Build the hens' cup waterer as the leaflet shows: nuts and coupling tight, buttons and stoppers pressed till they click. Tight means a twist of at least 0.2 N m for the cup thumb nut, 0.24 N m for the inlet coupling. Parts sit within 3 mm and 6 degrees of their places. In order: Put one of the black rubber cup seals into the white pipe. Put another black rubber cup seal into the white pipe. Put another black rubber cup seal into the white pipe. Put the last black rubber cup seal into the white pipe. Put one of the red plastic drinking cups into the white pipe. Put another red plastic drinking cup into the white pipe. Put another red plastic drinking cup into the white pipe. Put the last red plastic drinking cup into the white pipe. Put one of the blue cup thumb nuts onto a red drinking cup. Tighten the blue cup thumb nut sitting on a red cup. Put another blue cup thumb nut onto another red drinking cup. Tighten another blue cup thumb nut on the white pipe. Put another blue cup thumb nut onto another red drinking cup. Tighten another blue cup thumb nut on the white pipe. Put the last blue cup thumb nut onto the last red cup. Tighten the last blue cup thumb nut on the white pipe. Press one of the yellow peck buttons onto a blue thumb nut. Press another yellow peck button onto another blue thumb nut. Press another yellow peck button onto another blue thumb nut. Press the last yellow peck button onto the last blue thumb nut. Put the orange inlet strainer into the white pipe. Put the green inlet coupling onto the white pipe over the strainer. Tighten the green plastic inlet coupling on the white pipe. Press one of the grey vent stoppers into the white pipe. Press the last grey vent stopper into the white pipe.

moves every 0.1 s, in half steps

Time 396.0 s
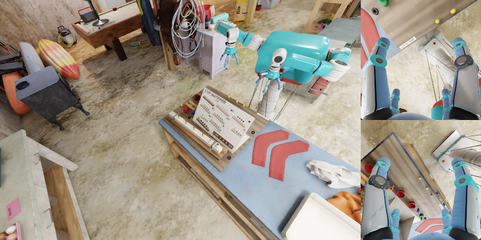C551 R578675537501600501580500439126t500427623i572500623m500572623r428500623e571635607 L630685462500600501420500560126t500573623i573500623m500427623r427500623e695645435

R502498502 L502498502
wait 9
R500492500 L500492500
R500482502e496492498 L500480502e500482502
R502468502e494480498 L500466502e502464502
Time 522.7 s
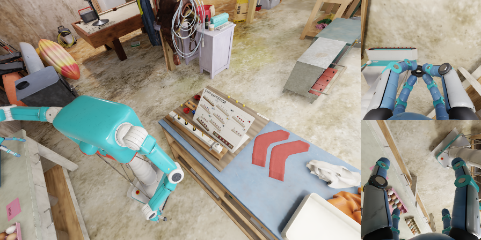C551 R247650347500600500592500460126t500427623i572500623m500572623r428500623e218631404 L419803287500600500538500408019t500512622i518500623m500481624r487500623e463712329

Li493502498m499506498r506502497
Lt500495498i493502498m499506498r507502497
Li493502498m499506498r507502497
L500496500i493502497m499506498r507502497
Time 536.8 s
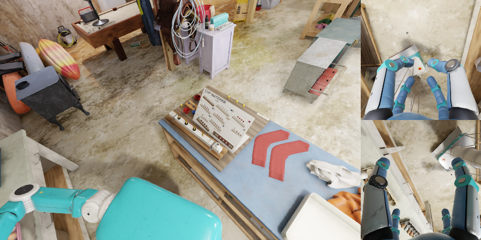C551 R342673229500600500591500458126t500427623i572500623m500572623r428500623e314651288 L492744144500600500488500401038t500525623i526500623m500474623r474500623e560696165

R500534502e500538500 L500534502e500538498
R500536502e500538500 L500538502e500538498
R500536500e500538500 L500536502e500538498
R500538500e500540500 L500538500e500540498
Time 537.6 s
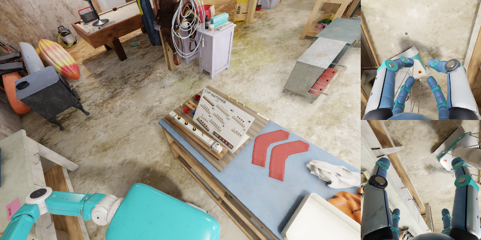C551 R342691229500600500591500458126t500427623i572500623m500572623r428500623e314668288 L492762144500600500488500401038t500525623i526500623m500474623r474500623e561713164

R502544500e498542500 L500544500e500542498
R500538500e498538500 L502538502e500540498
R500536502e500536500 L502538502e500540498
R500538502e500536500 L500540500e500540496
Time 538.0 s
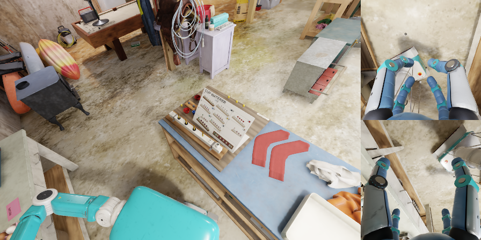C551 R342700229500600500591500458126t500427623i572500623m500572623r428500623e314677288 L492771144500600500488500401038t500525623i526500623m500474623r474500623e561722164

R500538500e500538500 L500538500e500540496
R500536500e500538500 L500536502502500500500e500540496
R500536502e500536500 L500536502e500540496
R500540502e500536502 L500540502e500540496
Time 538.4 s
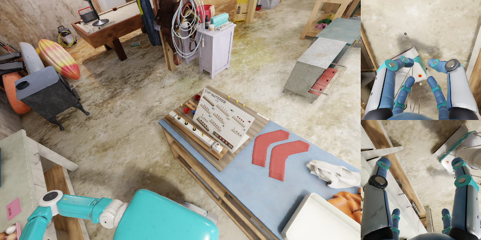C551 R342709229500600500591500458126t500427623i572500623m500572623r428500623e314685288 L492780144500600501488501401038t500525623i526500623m500474623r474500623e561731163

R500540500e500536500 L500538500e502540496
R502536500502500500500e500536500 L502536500e502540496
R502538502e500538500 L502538502e502542496
R500544502e500540504 L500544502e500544496
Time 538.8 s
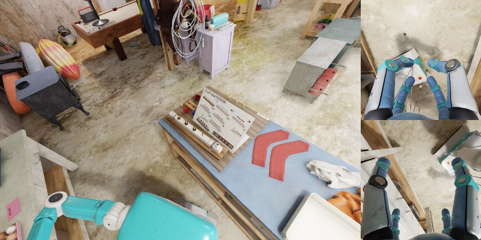C551 R342718229500600501591500458126t500427623i572500623m500572623r428500623e314693288 L492789144500600501488501401038t500525623i526500623m500474623r474500623e561740162

R500540502e500538506 L500540500e500542496
R500536502e500534506 L500538500e500540496
R500538502e500532506 L500538502e500540496
R500538500e502532506 L500538502e500540496
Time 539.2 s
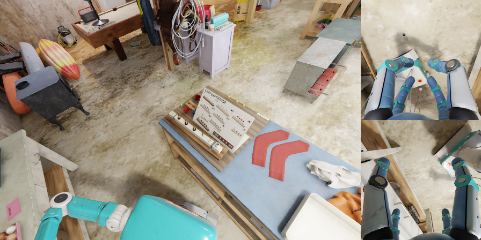C551 R342728229500600501591500458126t500427623i572500623m500572623r428500623e314701289 L492798144500600501488501401038t500525623i526500623m500474623r474500623e562749161

R500536500e502532504 L500536500e502540494
R502538502e500538504 L502538500e502542494
R500542502e498544502 L502542502e502544494
R500540502e498546498 L500542502e500544494
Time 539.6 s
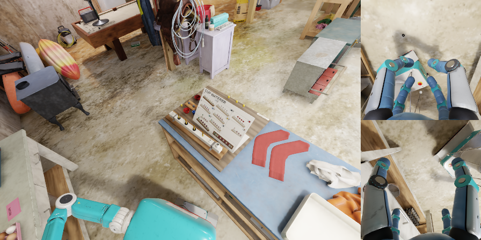C551 R342737229500600501591500458126t500427623i572500623m500572623r428500623e314709290 L492808144500600501488501401038t500525623i526500623m500474623r474500623e562758160

R502540502e496550496 L500540500e500544494
R502540502e494558490 L500538500e500542494
R500536502e491560486 L500534502e500540494
R500530500e492556488 L500530500e502536492
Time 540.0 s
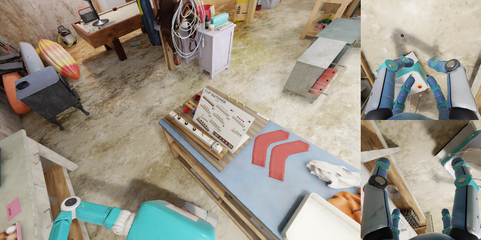C551 R342745229500600501591500459126t500427623i572500623m500572623r428500623e313721288 L492816144500600501488501401038t500525623i526500623m500474623r474500623e562767159

R500524502e494548488 L500524500498500500500e502532492
R500518502498500500500e496538492 L500518500e500526494
R500512502e496524496 L500510500e500516498
L502506502e500508500
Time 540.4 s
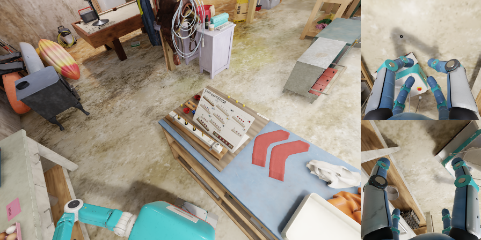C551 R342749229500600500591500459126t500427623i572500623m500572623r428500623e311729286 L492820144500600500488500401038t500525623i526500623m500474623r474500623e562773157

R502500502 L500502502
hold
L500498500
hold
hold
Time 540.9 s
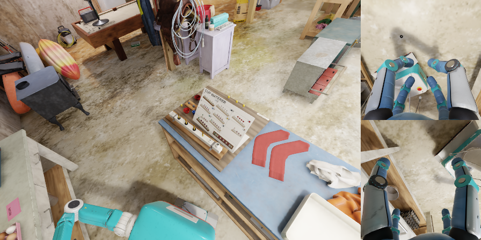C551 R342749229500600500591500459126t500427623i572500623m500572623r428500623e311729286 L492820144500600500488500401038t500525623i526500623m500474623r474500623e562773157

L506516508
L515538513
L523560523
L527578529
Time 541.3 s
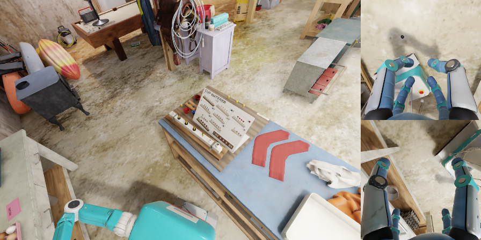C551 R342749229500600500591500459126t500427623i572500623m500572623r428500623e311729286 L496830148500600500488500401038t500525623i526500623m500474623r474500623e565775161

L529588531
L531592531
L531592533
L531592535
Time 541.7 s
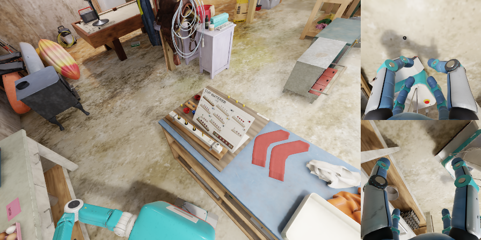C551 R342749229500600500591500459126t500427623i572500623m500572623r428500623e311729286 L503851155500600500488500401038t500525623i526500623m500474623r474500623e570781170

L533594535
L533592533
L531592533
L531594533
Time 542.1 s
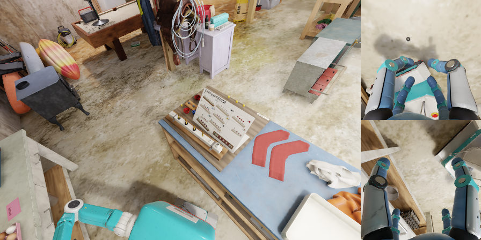C551 R342749229500600500591500459126t500427623i572500623m500572623r428500623e311729286 L510872162500600500488500401038t500525623i526500623m500474623r474500623e572788180

L531592533
L531590533e495528532
L531592533e489530530
L531592531e485532533
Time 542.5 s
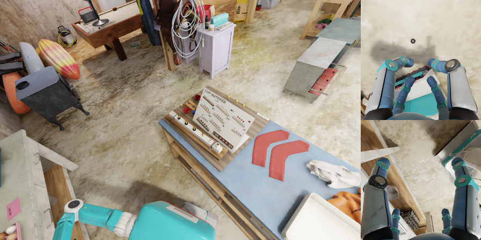C551 R342749229500600500591500459126t500427623i572500623m500572623r428500623e311729286 L517893169500600500488500401038t500525623i526500623m500474623r474500623e571794187

L531588531e483534531
L529582529e481532527
L523562521498498500500e483526521
L515540515
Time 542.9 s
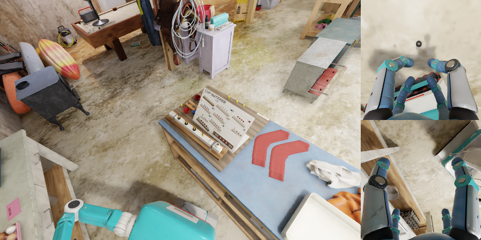C551 R342749229500600500591500459126t500427623i572500623m500572623r428500623e311729286 L522908174500600500488500401038t500525623i526500623m500474623r474500623e567801193

L508520508
hold
hold
hold
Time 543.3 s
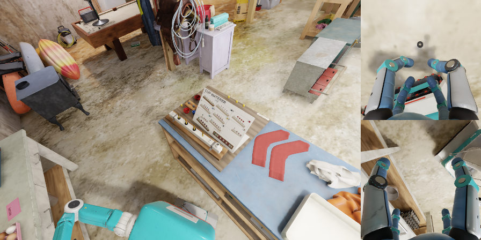C551 R342749229500600500591500459126t500427623i572500623m500572623r428500623e311729286 L523911175500600500488500401038t500525623i526500623m500474623r474500623e566802194

hold
R500500500 L500498502
R500508500e498512498 L500506504e498512512
R500520500e496528492 L500520504502500500500e499528522
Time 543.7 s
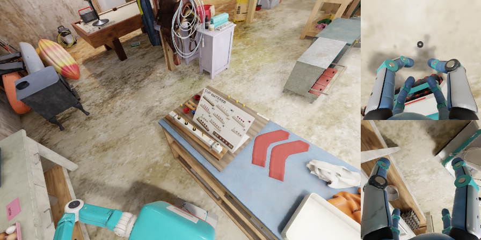C551 R342751229500600500591500458126t500427623i572500623m500572623r428500623e311730286 L523912176500600500488500401038t500525623i526500623m500474623r474500623e566803195

R498534500502500500500e494544490 L502534504e499544526
R498546500e494552492 L502544504e497552524
R500554500e496554498 L502552504e491556522
R500548500e498548500 L500550502e491554518
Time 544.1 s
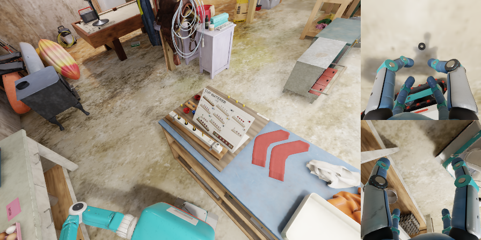C551 R342762229500600501591500459126t500427623i572500623m500572623r428500623e310741284 L524923177500600501488501401038t500525623i526500623m500474623r474500623e565814200

R500540500e498544500 L500542502e495548514
R500536502e498540500 L500536500e496544510
R500536502e498538500 L500536500500500500500e496542510
R500538502e498538500 L500538500e494544510
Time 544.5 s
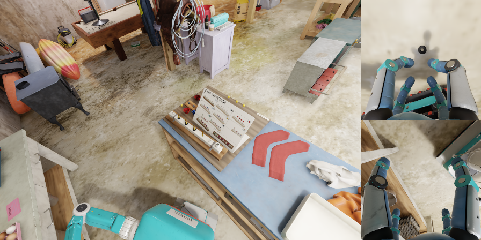C551 R342771229500600501591500459126t500427623i572500623m500572623r428500623e310750284 L524932177500600501488501401038t500525623i526500623m500474623r474500623e564824203

R502538502e498538500 L500538500e494544510
R502534502e498538498 L498534498e496542510
R500532502e498538500 L498534496e494542512
R500530502500502500500e498536500 L498530496e495542514
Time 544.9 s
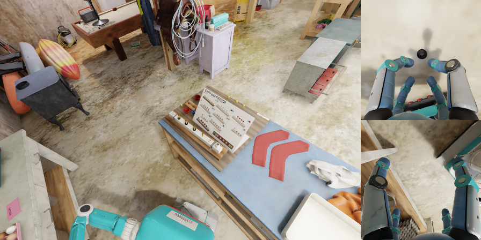C551 R342780229500600501591500459126t500427623i572500623m500572623r428500623e309759284 L524941177500600501488501401038t500525623i526500623m500474623r474500623e563834205

R502518504e498532496 L498518494498500502500e499534516
R502504504498500500500e500516498 L498506494e499518514
R500496502 L500498498498500500500e496506508
L500498500e496502502
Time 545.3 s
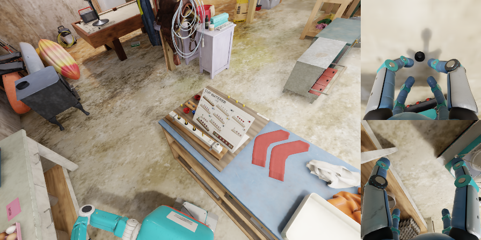C551 R342781229500600499591500458126t500427623i572500623m500572623r428500623e309763284 L523942175500600500488500401038t500525623i526500623m500474623r474500623e563838208

Le498502500
hold
L500502500
L502518500
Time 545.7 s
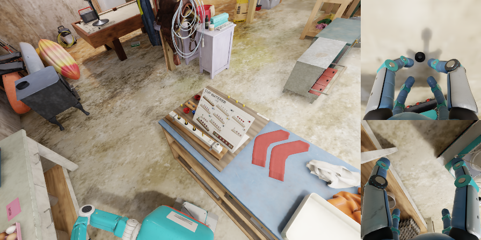C551 R342781229500600500591500458126t500427623i572500623m500572623r428500623e309763284 L523943175500600500488500401038t500525623i526500623m500474623r474500623e562838208

L504534500
L504542500
L502544500
L502542500
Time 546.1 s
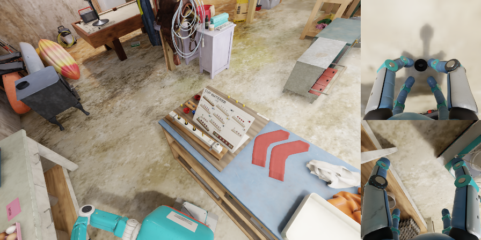C551 R342781229500600500591500458126t500427623i572500623m500572623r428500623e309763284 L524952175500600500488500401038t500525623i526500623m500474623r474500623e557842206

L500534500
L500518500
L500502500
hold
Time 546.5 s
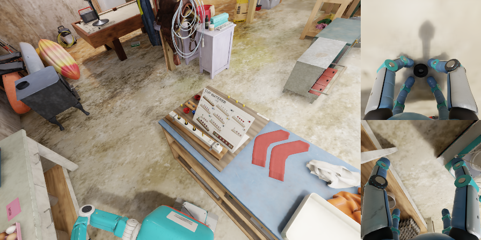C551 R342781229500600500591500458126t500427623i572500623m500572623r428500623e309763284 L524956175500600500488500401038t500525623i525500623m500474623r475500623e554844205

hold
Lt500494500i496500500m500504500r505500500
hold
L502502502i495500500
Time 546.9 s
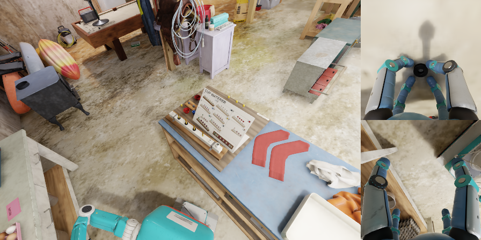C551 R342781229500600500591500458126t500427623i572500623m500572623r428500623e309763284 L524956175500600500488500401030t500520623i525500623m500477623r475500624e554844205

Lt500495500i494500500m500505500r506500500
Lm500504500r507500499
Li493500499m500504500
Li492500499m500504500r508500499
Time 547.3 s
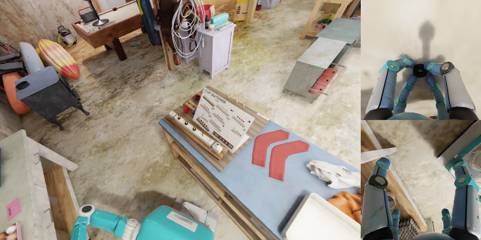C551 R342781229500600500591500458126t500427623i572500623m500572623r428500623e309763284 L524956175500600500488500401023t500517624i523500624m500481623r478500624e554844205

Lm500501500r507500499
Lt500497499i497500499m500502499r502500499
Lt500494497i492500497m500507497r505500497
L496502502t500494497
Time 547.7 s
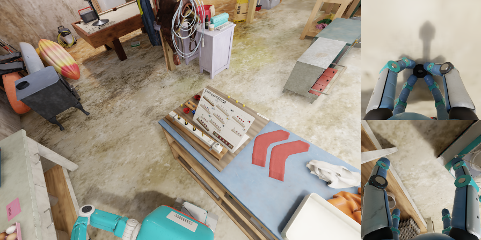C551 R342781229500600500591500458126t500427623i572500623m500572623r428500623e309763284 L525956175501600500488500401021t500516623i521500623m500482623r483500622e554844205

Lm500508497r506500497
Lr504500498
Lm500506498
Lr504500499
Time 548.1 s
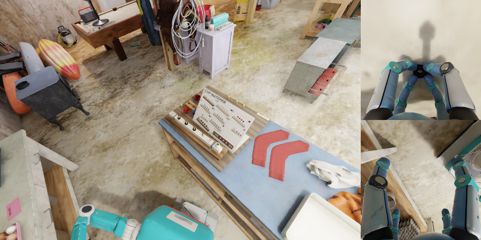C551 R342781229500600500591500458126t500427623i572500623m500572623r428500623e309763284 L525956176500600500488500401020t500515623i518500622m500482622r483500622e554844205

hold
hold
hold
hold
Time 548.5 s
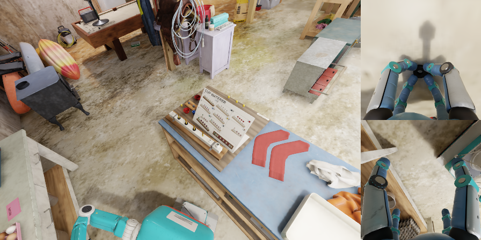C551 R342781229500600500591500458126t500427623i572500623m500572623r428500623e309763284 L525956176500600500488500401019t500515622i518500622m500482622r483500622e554844205

hold
L498498500
L498488500
L498476500
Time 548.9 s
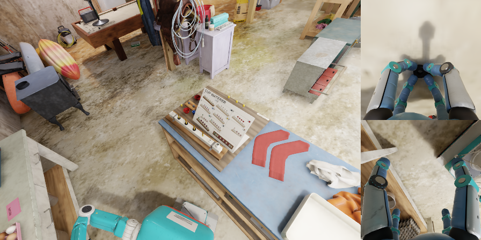C551 R342781229500600500591500458126t500427623i572500623m500572623r428500623e309763284 L524955176500600500488500401019t500515622i518500622m500483622r483500622e555844205

L502468500
L502466500
L502466500
L500468500
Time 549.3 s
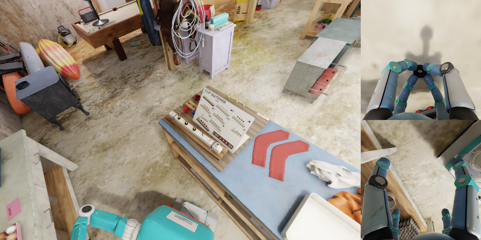C551 R342781229500600500591500458126t500427623i572500623m500572623r428500623e309763284 L524948175500600500488500401019t500515622i518500622m500483623r483500622e559841207

L500480502
hold
L500498500
hold
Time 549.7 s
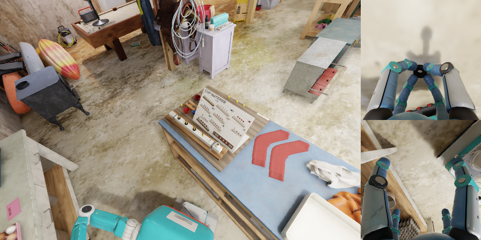C551 R342781229500600500591500458126t500427623i572500623m500572623r428500623e309763284 L524946176500600500488500401019t500515622i518500622m500483622r483500622e560840208

hold
R502488502e500492502 L498488496e496494504
R502472504e502476504 L498474494e494484510
R502458504498500502500e504462506 L498460496498500500500e495472514
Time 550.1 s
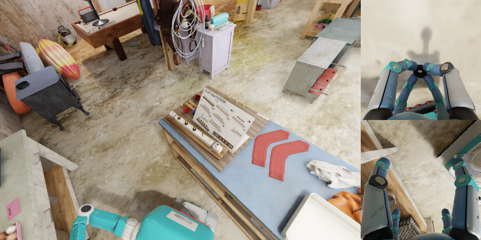C551 R342778230500600500591500458126t500427623i572500623m500572623r428500623e309760284 L524944175500600500488500401019t500515622i518500622m500483622r483500622e560838209

R500450502e504454506 L500450498t500497499i496500498m499506498r505500498e499464516
R500448502e506448506 L498448498e499462514
R502454502e506450510 L498454500e496464510
R502456500e506450510 L500456500e498464510
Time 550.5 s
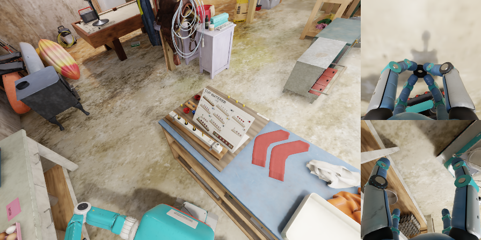C551 R343766230499600499591500458126t500427623i572500623m500572623r428500623e311749285 L524932174500600499488499401019t500515623i518500622m500483623r483500622e560830212

R500460500e506454510 L502460500m499506498e498464508
R500462500e506456512 L500462500m499506498e496466506
R500460500e506454512 L500462502m499506497e498464506
R500458500e506452510 L502460504m499506497e498464508
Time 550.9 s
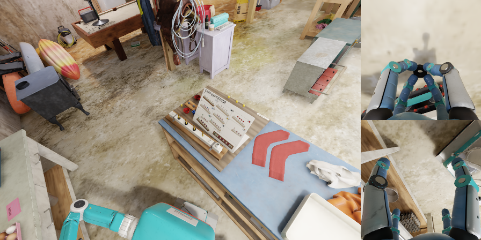C551 R342758230499600499591500458126t500427623i572500623m500572623r428500623e312738287 L524924174500600499488499401019t500515623i518500622m500483623r483500622e559822213

R500460500e506452510 L502460504m499506497e498464508
R500462500e506450510 L502460502m499506498e498464506
R500466498500500498500e506452510 L500464504m499506498e496464504
R500474498e504456510 L502472506502502500500m499506498e490468502
